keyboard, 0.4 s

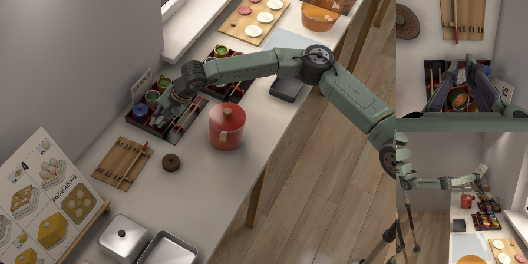R -124 1150 935, -48 88 3, -80 -45 41, 13. Base. Camera 1247, 0 79 61, 100 -1 0

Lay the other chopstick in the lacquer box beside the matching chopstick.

> a42 f3 s83 k3 q2 l1
